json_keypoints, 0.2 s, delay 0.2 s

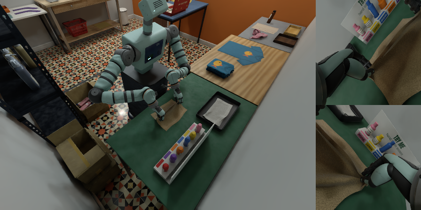R 432 -289 60, 0 0 -100, 100 4 0, 0, tips 13 27 104, 18 39 105, 2 40 104. L 427 -97 60, 0 1 -100, -99 16 0, 3, tips 13 -36 102, 16 -52 105, 4 -51 105. Base. Camera 777 -708 848, -42 48 -77, 74 67 1
{"right": {"points": [432.4, -288.4, 179.9, 422.2, -289.0, 59.9, 442.5, -288.1, 59.9], "thumb": [13.2, 26.5, 103.9], "index": [18.2, 39.2, 104.6], "middle": [2.1, 39.7, 104.0]}, "left": {"points": [427.5, -98.1, 180.1, 416.0, -95.7, 60.1, 438.3, -99.3, 60.1], "thumb": [13.4, -36.1, 101.8], "index": [15.6, -51.9, 104.9], "middle": [4.2, -50.8, 105.0]}, "base": [0.0, 0.0, 0.000]}

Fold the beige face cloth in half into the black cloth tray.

{"right": {"points": [434.1, -287.5, 182.5, 424.0, -288.1, 62.5, 444.0, -287.2, 62.5], "thumb": [15.3, 53.4, 92.8], "index": [14.6, 21.0, 94.4], "middle": [4.3, 31.9, 99.8]}, "left": {"points": [428.5, -97.2, 183.0, 418.8, -95.0, 63.0, 438.6, -98.0, 63.0], "thumb": [15.5, -53.5, 93.4], "index": [16.4, -35.2, 98.0], "middle": [4.2, -41.8, 100.8]}, "base": [0.0, 0.1, 0.000]}
